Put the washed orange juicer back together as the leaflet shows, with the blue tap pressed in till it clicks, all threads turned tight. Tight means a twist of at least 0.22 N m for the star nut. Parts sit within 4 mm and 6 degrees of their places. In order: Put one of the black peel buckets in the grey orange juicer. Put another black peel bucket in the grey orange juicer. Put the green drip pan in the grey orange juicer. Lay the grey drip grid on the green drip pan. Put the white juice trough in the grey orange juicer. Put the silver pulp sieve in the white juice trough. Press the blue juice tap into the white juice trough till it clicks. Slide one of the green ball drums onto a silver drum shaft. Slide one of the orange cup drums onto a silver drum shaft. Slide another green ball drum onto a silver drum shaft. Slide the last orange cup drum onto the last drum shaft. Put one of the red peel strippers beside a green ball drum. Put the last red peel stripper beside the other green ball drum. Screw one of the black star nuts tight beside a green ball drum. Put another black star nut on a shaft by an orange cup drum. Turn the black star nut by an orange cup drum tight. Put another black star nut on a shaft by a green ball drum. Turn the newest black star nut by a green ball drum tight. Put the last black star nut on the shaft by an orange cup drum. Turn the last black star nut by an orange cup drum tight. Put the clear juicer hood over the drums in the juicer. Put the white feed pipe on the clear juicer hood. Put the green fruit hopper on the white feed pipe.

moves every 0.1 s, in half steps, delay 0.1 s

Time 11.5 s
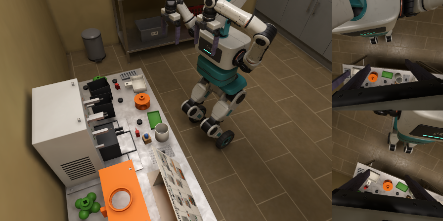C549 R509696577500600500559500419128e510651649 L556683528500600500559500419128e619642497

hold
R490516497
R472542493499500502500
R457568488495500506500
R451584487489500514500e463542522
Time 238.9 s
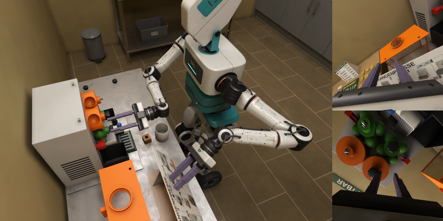C549 R437711415407500462532554422043e481716514 L510712346430550449476550583052e633686383

R494472517527502512500
R489476530527504512500
R486490537527504512500e474480524
R485502539526504510500
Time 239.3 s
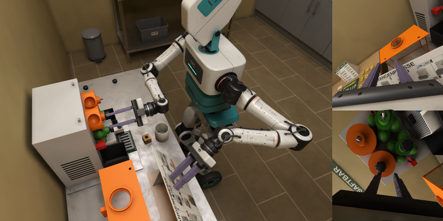C549 R435705419407498462525572435044e477711516 L510712346430550449476550583052e632686383

R485516541527504508500
R485530541527502508500
R486534537527502508500
R487534534529502509500
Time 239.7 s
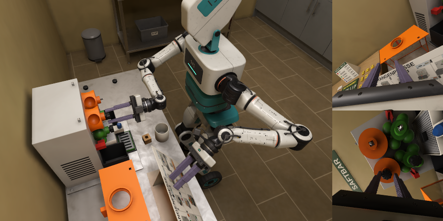C549 R433707426407498463519584448045e473710522 L510712346430550449476550583052e632687383

R491536524529502509500
R494542517527502508500
R500546500530500507500
R505542487530498507500e502494490
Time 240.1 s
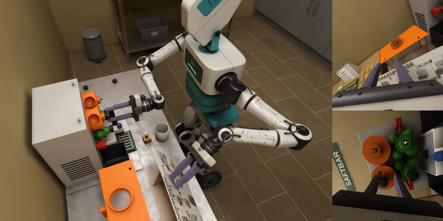C549 R430715431406498465510594469045e471710526 L510712346430550449476550583052e632687383

R510526478529498509500
R512512473528498510500
R515502465530496511500
R515490465528498511500
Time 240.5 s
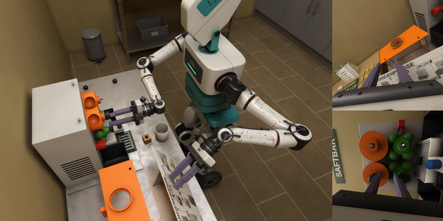C549 R432720427407500464504599490043e472708522 L510712346430550449476550583052e632687383

R513486471527500512500
R510482478527500512500
R507468486527498514500
R502460501527500514500e489460496
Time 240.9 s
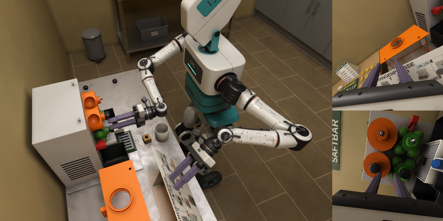C549 R434716421407500463496599511044e474704516 L510712345430550449476550583052e632687383

R496466516526502512500
R492472521526502512500
R485478533526502512500
R485486539524502509500
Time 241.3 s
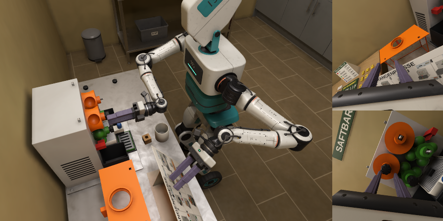C549 R434710423407499463488595528045e472697517 L510712346430550449476550583052e632687383

R490490526515502506500
R495490507506502502500
R498494499
R501498498
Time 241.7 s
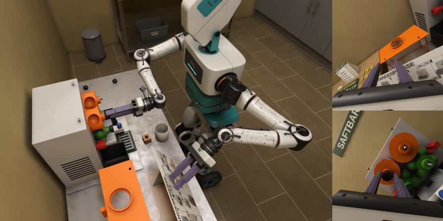C549 R432707427407499463484591537045e469693521 L510712346430550449476550583052e632687383

hold
R500500500500500500484
hold
hold
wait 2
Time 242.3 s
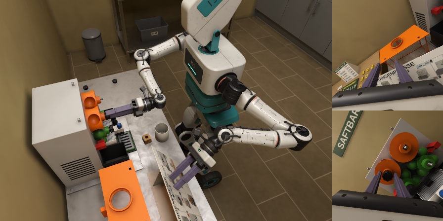C549 R432707427407499463484591537036e469693520 L510712346430550449476550583052e632687383

hold
hold
R500502500500500500491
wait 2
R500502500461500483500
R500502500422500469500e507550509
R500502500409500464500
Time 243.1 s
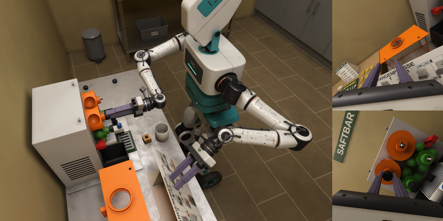C549 R432707427407499464495599510036e470699521 L510712346430550449476550583052e632687383

R500502500407498463500
R500502500407498463500e516556508
R500502500407498463500
R500502500407498463500e522552504
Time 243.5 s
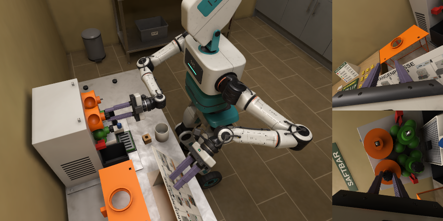C549 R432707427407499464518585451036e472708523 L510712346430550449476550583052e632686383

R500500500407498463500
R502500501407498463500
R502500501407498463500e530548500
R500502500406500465500
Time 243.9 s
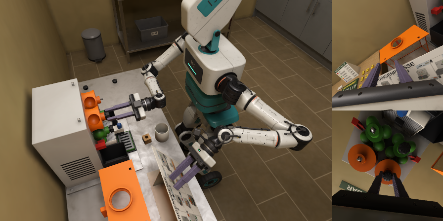C549 R432707427407500463536519409034e479722523 L510712346430550449476550583052e632687383

R500502500408500466500e534542496
R500500500522500508500
R500498500560500522500
hold
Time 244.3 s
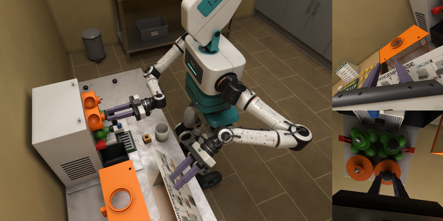C549 R432707427407500463536511408034e480723523 L510712346430550449476550583052e632687383

hold
hold
R500496500485500494504
R500496500472500489500
R500496500476500491500
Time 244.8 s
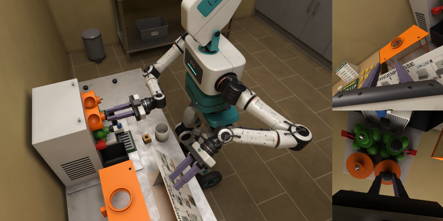C549 R432707427407500463537506407034e481725523 L510712346430550449476550583052e632687383

hold
hold
hold
hold
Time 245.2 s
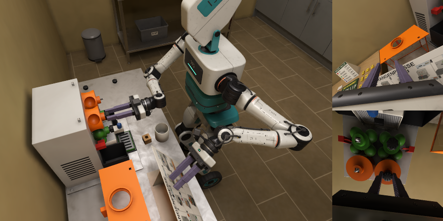C549 R432707427407500463537499407035e482725523 L510712346430550449476550583052e632687383

R500500500494500498516
hold
hold
hold
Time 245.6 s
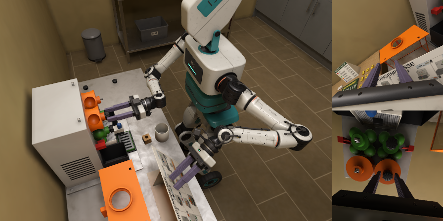C549 R432707427407500463537497407051e482725523 L510712346430550449476550583052e632687383

R515500506502500501500e496498505
R539498515506500502500e500502506
R544504536513494500508e492510533
R525522565524484494500e474512580
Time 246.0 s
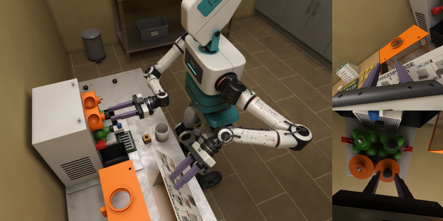C549 R439707430408501462538501408051e481726526 L510712346430550449476550583052e632687383

R502536591535474487500e459500626
R494544607542466484500e458482657
R491548614547464483500e465460673
R487550619547464483500e479438676
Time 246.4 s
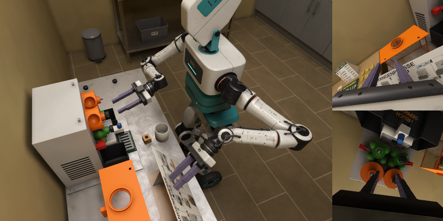C549 R439716452420524445560522423059e473723558 L510712346429550449476550583052e632687383

R483550620548464481500e495418673
R479552620549462482500e514404661
R476552621549462482500
R473552622548464481500
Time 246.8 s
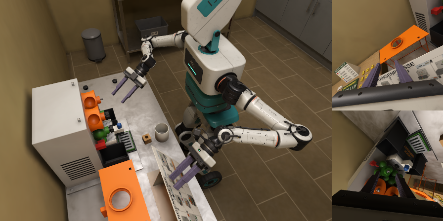C549 R434728479441555440581536454059e476704593 L510712346429550449476550583052e633687383

R472550622546466481500
R472552622546464481500
R470554621548462481500
R470554621548462481500
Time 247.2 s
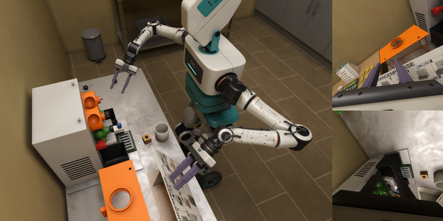C549 R427739506465580451593534490059e483692606 L510712346430550449476550583052e632687383

R470552621548462481500
R470554621548462481500
R467556622549464484500
R465556623549464484500
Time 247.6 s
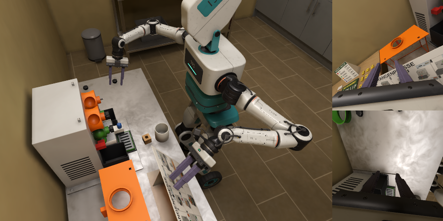C549 R420750533488596476595518526059e480691603 L510712346430550449476550583052e632687383

R463554623544468485500e474498467
R460554619534474489500e481498476
R457558614521484495500
R459560611
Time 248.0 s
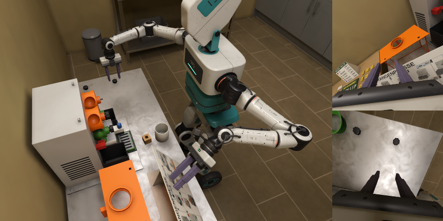C549 R411762558500600498589501546059e476692598 L510712346430550449476550583052e632686383

R461562605504498501500
R464560597
R469554582
R475544566
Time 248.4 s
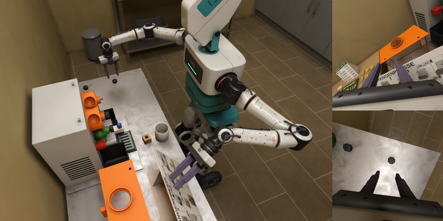C549 R404775580500600499588500547059e476696597 L510712346430550449476550583052e632687383

R482532547
R487522529
R494514517
hold
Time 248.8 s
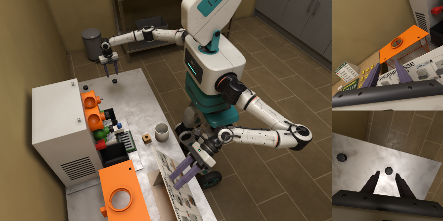C549 R401780587500600499588500547059e475698594 L510712346430550449476550583052e632687383

R500500500502500501500
hold
R498500499
hold
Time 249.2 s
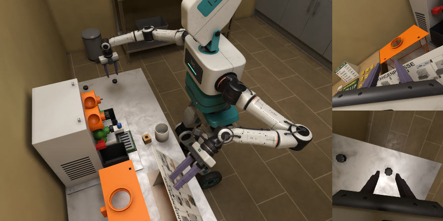C549 R401780587500600500588500547059e475698594 L510712346430550449476550583052e632687383

hold
R504524500500502500500
R507548498
R507558498500502500500
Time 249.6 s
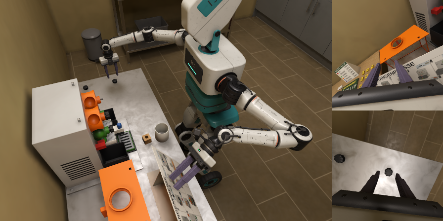C549 R402785587500600500589500546059e475700593 L510712346430550449476550583052e632687383

R504554500500502500500
R503546499
R500536500
R500520500
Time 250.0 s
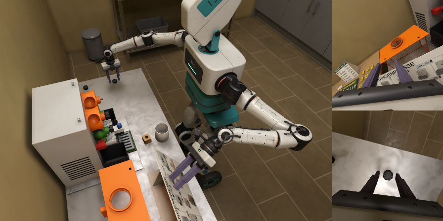C549 R403796587500600500589500545059e474705590 L510712346430550449476550583052e632687383

hold
hold
R500500500500500500460
R500500500500500500460
R500500500500500500460
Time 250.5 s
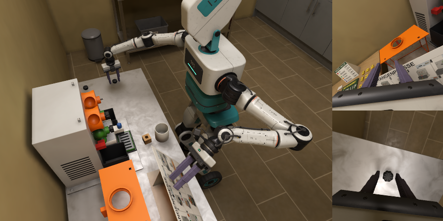C549 R403796587500600500589500545057e474705589 L510712346430550449476550583052e632687383

R500500500500500500460
R500500500500500500490
R500500500500500500490
R500500500500500500490
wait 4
R504478491e503482516
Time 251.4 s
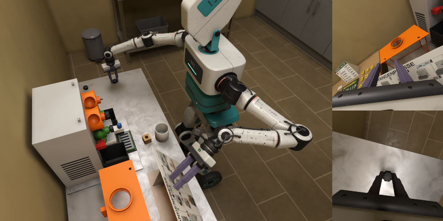C549 R403796587500600500589500545034e474705589 L510712346430550449476550583052e632687383

R507456475
R517448449
R524450424499500502500
R524454413497498514500
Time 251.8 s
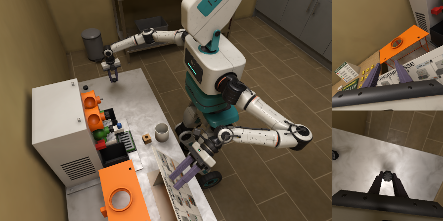C549 R404789581499600500589500545034e476701595 L510712346430550449476550583052e632686383

R522458412493496525500
R522460408489494534500
R520456394488492543500
R523454387488492549500
